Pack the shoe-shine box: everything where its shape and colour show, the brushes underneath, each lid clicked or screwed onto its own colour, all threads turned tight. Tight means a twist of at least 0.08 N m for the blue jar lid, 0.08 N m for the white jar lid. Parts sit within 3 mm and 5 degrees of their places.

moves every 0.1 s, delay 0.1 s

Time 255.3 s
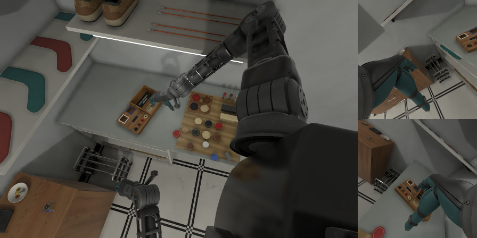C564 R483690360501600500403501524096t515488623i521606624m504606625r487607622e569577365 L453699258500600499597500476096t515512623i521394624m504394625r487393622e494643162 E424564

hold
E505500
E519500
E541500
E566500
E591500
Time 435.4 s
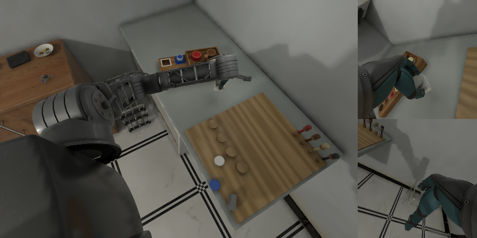C564 R586645141499600500595501530096t515488623i521606624m504606625r487607622e483598092 L549651374500600499481499402040t515481624i524427625m506427625r490458556e457625344 E572564

L463500543501490500500
L462500541500491500500
L460500540500491500500
L458500539501492500500
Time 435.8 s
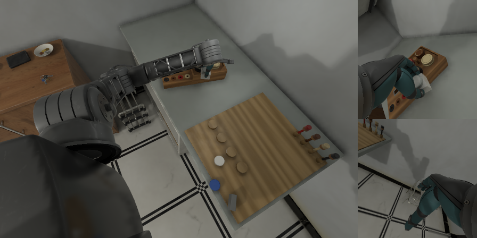C564 R586645141499600500595501530096t515488623i521606624m504606625r487607622e483598092 L531651395501600499497499400040t514481624i524427625m506426626r489457556e442620348 E572564

L457500537500493501500
L456501536500493501500
L455500535500493500500e475494497
L454500533501494500500e475495495
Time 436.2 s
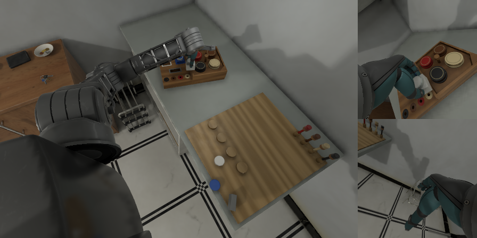C564 R586645141499600500595501530096t515488623i521606624m504606625r487607622e483598092 L515651409500600499506499400040t514481624i524427625m506426626r489457556e434618348 E572564

L453500532501494500500e478497493
L453503531500494500500e481499492
L454507531500495500500e485499493
L460516528501496500500
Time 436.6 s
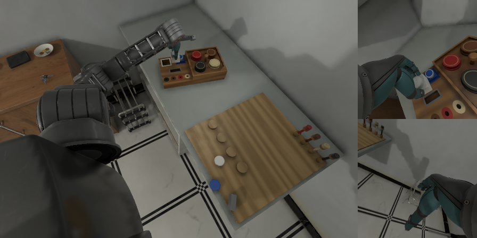C564 R586645141499600500595501530096t515488623i521606624m504606625r487607622e483598092 L495652422501600499514499401040t514481624i524427625m506426626r489457556e425616345 E572564

L468526522501496501500
L481530512t503480496m500511497
L492525505500499500500
L499514501
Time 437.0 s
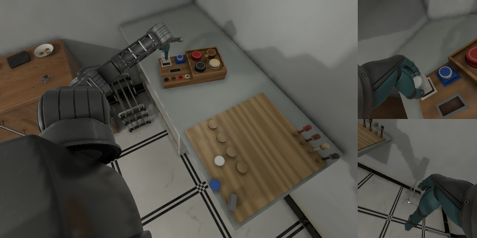C564 R586645141499600500595501530096t515488623i521606624m504606625r487607622e483598092 L483663430500600499519499402040t514481624i524427625m507427626r489457556e422618342 E572564

L500505500
hold
hold
hold
L501501501501500502500
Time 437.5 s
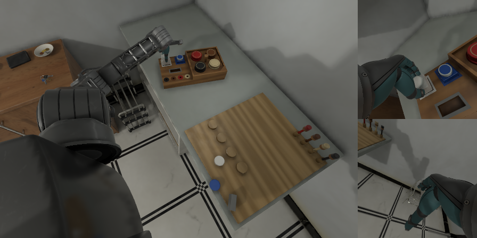C564 R586645141499600500595501530096t515488623i521606624m504606625r487607622e483598092 L483665430501600500519499402040t515481624i524427625m507427626r489457556e422619341 E572564

L501502501502501503500
L501504501
L500505500
L500506500
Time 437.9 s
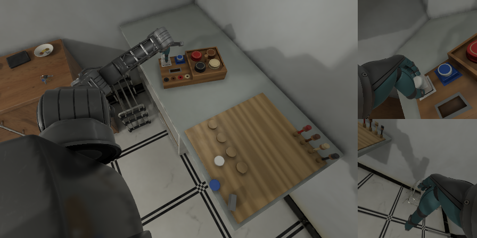C564 R586645141499600500595501530096t515488623i521606624m504606625r487607622e483598092 L483666431498600501518502402040t515481624i524427625m507427626r489457556e422619342 E572564

L500505500
L500505500
L500505500
L500506500
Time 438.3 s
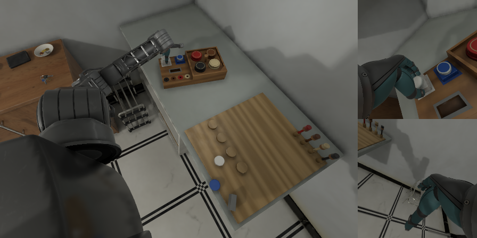C564 R586645141499600500595501530096t515488623i521606624m504606625r487607622e483598092 L483668431498600501518502402040t515481624i524427625m507427626r489457556e423620341 E572564

L500506500
L500506500
L500505500
Le499498502
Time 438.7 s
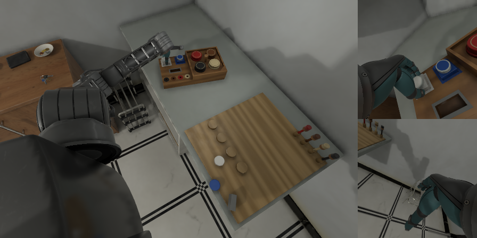C564 R586645141499600500595501530096t515488623i521606624m504606625r487607622e483598092 L483671431498600501518502402040t515481624i524427625m507427626r489457556e423620341 E572564

L500502500
hold
hold
L500500500
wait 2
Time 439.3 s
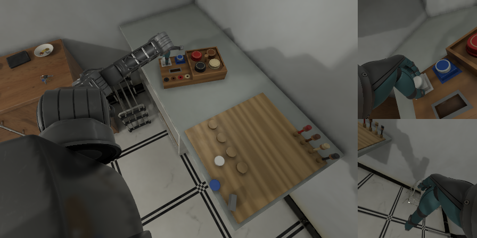C564 R586645141499600500595501530096t515488623i521606624m504606625r487607622e483598092 L483671431498600501518502402040t515482624i524427625m506427626r489457556e423620341 E572564

hold
L500500500
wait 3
Lt501481496i499509499m499510497
Lt501491499i500504500m499505499
Lt500501500i500499500m500499500
Lt500502500i500498500m501498500
Lt500504500i500496500m501496500
Lt500507500i500492500m500491500r500501503
Lr501502506
Lt500503500i500496500m499495499r501503507
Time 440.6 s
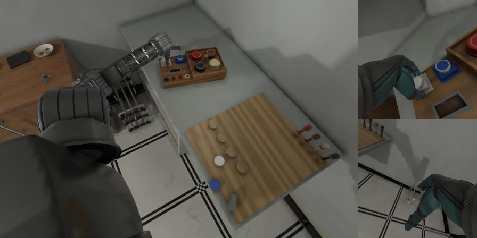C564 R586645141499600500595501530096t515488623i521606624m504606625r487607622e483598092 L483671431498600501518502402052t515488624i524420625m507420626r489457557e423620341 E572564

Li500499500r501502506
L500492500t500499500r500501504
L500479499r500500503
L507468494500502500500
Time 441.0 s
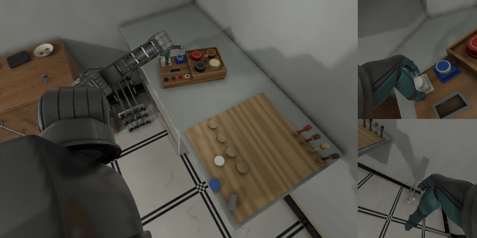C564 R586645141499600500595501530096t515488623i521606624m504606625r487607622e483598092 L483669431498600501518502402057t515489624i524418625m506417625r490460565e423619341 E572564

L517464486500505500500
L528471476499509500500
L537485468499513500500e500497503
L542496464499515500500e502498503
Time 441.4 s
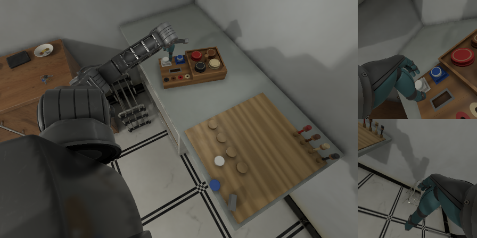C564 R586645141499600500595501530096t515488623i521606624m504606625r487607622e483598092 L492656423498600501508501400056t515489624i524418625m506417625r490460566e422618342 E572564

L543499462499515500500e505500503
L543499462500514500500e508501503
L542500462500514500500e510501504
L540500461499515500500e510501504
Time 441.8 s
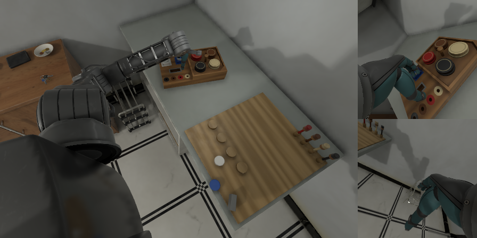C564 R586645141499600500595501530096t515488623i521606624m504606625r487607622e483598092 L510655407498600502487501401056t515489624i524418625m506417625r490460566e424617344 E572564

L539500459499516499500e511501504
L538500458499516499500e511501504
L536500457499516500500
L534500455499516500500
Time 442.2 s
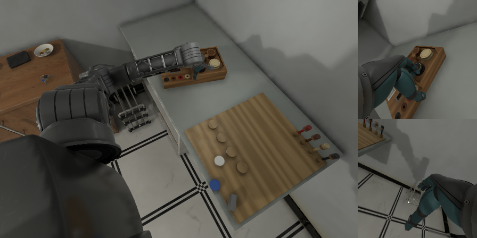C564 R586645141499600500595501530096t515488623i521606624m504606625r487607622e483598092 L526656389498600501464500407056t515489624i524418625m506417625r490460566e428618346 E572564

L532500453499516499500
L530500452499516499500
L529500452500516500500
L527500451500516500500e517505501
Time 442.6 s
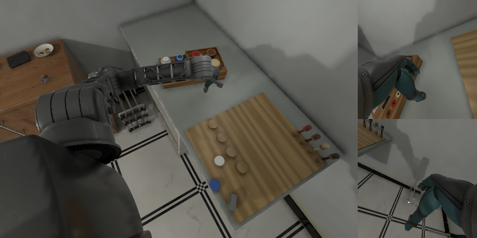C564 R586645141499600500595501530096t515488623i521606624m504606625r487607622e483598092 L540656369499600501443500418056t515489624i524418625m506417625r490460566e435620346 E572564

L525499449499516499500
L522500448499517500500
L520500447499517500500
L518500446499517500500
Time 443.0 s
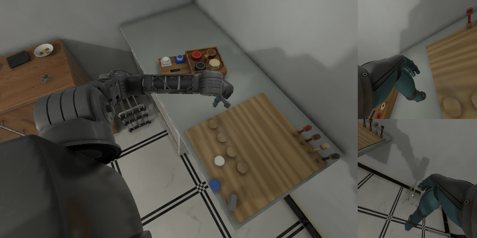C564 R586645141499600500595501530096t515488623i521606624m504606625r487607622e483598092 L550655347499600501425500434056t515489624i524418625m506417625r490460566e442623345 E572564

L515500446499516499500
L512500445499516499500
L510500445500516500500
L509499444500516500500
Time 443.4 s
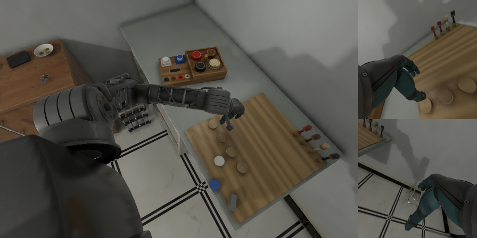C564 R586645141499600500595501530096t515488623i521606624m504606625r487607622e483598092 L557655321499600501410500457056t515489624i524418625m506417625r490460566e451629341 E572564

L508500444499516500500
L504500444499516500500
L502500444499516500500
L500500444500515500500e517508487
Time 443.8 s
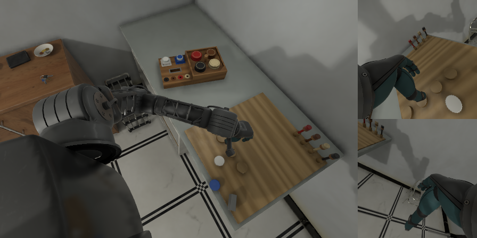C564 R586645141499600500595501530096t515488623i521606624m504606625r487607622e483598092 L559655300499600501403500476056t515489624i524418625m506417625r490460566e457633336 E572564

L498500443500515499500
L496499443499515499500
L494500444499515500500
L493501444500515500500
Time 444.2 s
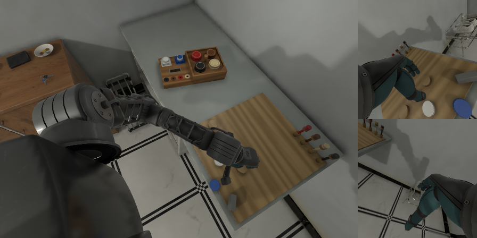C564 R586645141499600500595501530096t515488623i521606624m504606625r487607622e483598092 L558655275500600500400500498056t515489624i524418625m506417625r490460566e464637329 E572564

L493502444500515500500
L494508448499513500500
L495518455499511500500
L496524468500508500500
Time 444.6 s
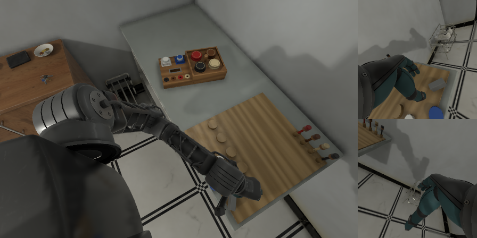C564 R586645141499600500595501530096t515488623i521606624m504606625r487607622e483598092 L555658252500600500402500519056t515489624i524418625m506417625r490460566e471641320 E572564

L497525484500505500500
L499519495
hold
hold
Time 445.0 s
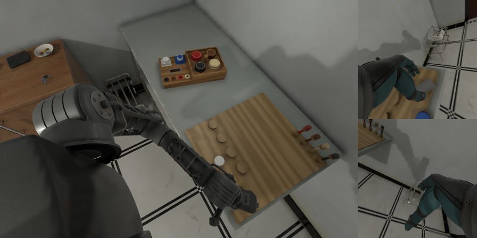C564 R586645141499600500595501530096t515488623i521606624m504606625r487607622e483598092 L554667246500600500403500525056t515489624i524418625m506417625r490460566e470642316 E572564

hold
hold
L496495502500496500500t500493500i500505500m500507500
L491490502500492500500t500490500m500510500
